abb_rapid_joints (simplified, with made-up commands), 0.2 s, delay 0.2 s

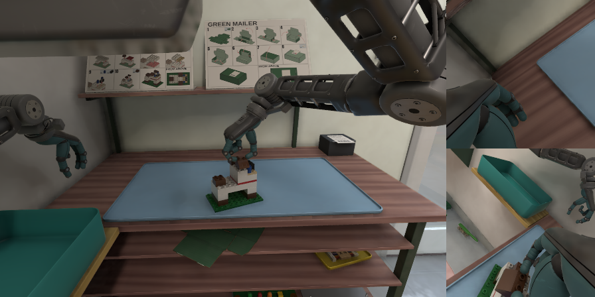R joints 2 53 -22 111 85 -81 -80, 346 -249 142, -1 0 -100, -28 96 0, 17, tips 17 22 108, 18 64 109, 7 45 63, -10 43 56. L joints -24 6 1 129 6 -67 0, 386 247 127, 0 0 -100, -100 5 0, 43, tips 15 -18 124, 24 -76 125, 7 -76 125, -10 -40 66. Torso joints 479. Base. Camera -257 -168 399, 94 -5 -34, -6 -100 -3
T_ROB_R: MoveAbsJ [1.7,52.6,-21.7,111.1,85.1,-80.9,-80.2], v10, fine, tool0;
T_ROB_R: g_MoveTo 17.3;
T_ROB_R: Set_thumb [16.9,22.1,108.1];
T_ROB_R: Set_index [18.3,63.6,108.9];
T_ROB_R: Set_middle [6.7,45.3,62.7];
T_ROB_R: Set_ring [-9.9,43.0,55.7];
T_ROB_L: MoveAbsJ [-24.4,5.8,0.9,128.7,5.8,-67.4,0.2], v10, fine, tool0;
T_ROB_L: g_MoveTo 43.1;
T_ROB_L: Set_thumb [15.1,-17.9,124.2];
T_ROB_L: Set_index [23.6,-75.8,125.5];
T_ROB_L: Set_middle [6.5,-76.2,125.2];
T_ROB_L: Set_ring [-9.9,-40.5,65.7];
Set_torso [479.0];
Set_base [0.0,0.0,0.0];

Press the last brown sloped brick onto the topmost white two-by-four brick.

T_ROB_R: MoveAbsJ [1.7,52.5,-22.0,111.0,84.8,-80.8,-80.8], v10, fine, tool0;
T_ROB_R: g_MoveTo 2.2;
T_ROB_R: Set_thumb [15.8,25.8,105.2];
T_ROB_R: Set_index [19.1,54.3,104.4];
T_ROB_R: Set_middle [6.7,44.4,63.3];
T_ROB_R: Set_ring [-9.8,43.0,55.6];
T_ROB_L: g_MoveTo 42.9;
T_ROB_L: Set_thumb [15.0,-18.1,124.2];
T_ROB_L: Set_index [22.8,-75.9,125.4];
T_ROB_L: Set_ring [-9.9,-40.4,65.8];
Set_base [-0.1,0.0,0.0];
